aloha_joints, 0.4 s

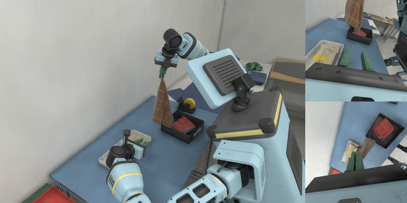R joints 158 2 -80 54 101 -112 109, 538 -20 402, 28 -2 -96, -77 -60 -21, 2. L joints 104 70 -73 102 152 -62 -76, 488 223 147, 0 -95 -32, -100 0 0, 32. Torso joints 364. Base. Camera 37 838 821, 47 -72 -50, -84 -54 -1
[1.807, 1.216, -1.270, 1.781, 2.652, -1.076, -1.328, 0.29, 2.750, 0.036, -1.398, 0.938, 1.760, -1.950, 1.898, 0.02, 0.364, 0.000, 0.000, 0.000]

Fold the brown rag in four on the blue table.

[1.775, 1.201, -1.253, 1.790, 2.698, -1.041, -1.363, 0.29, 2.776, -0.067, -1.465, 0.850, 1.866, -2.005, 1.970, 0.00, 0.362, 0.000, 0.000, 0.000]
